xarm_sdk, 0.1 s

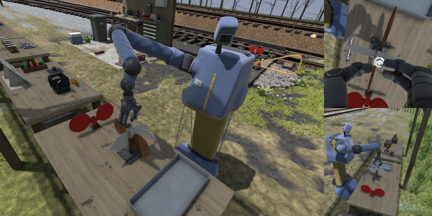R 720 -160 272, 0 0 -100, 97 24 0, 23, tips 0 -23 158, 15 22 160, -15 22 160. Base. Camera 1203 503 945, -63 -54 -56, -68 73 6
arm.set_servo_cartesian([719.8, -159.8, 272.1, -180.0, 0.1, 104.2])
arm.set_gripper_position(126)
arm.move_thumb(0.0, -23.3, 158.3)
arm.move_index(15.2, 22.0, 160.2)
arm.move_middle(-15.2, 21.7, 160.3)
base.move(0.0, 0.0, 0.0)

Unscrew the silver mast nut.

arm.set_servo_cartesian([720.0, -158.2, 263.7, -179.9, 0.0, 99.2])
arm.set_gripper_position(127)
arm.move_thumb(0.0, -23.1, 158.4)
arm.move_middle(-15.2, 21.8, 160.2)
base.move(-0.1, -0.1, 0.0)
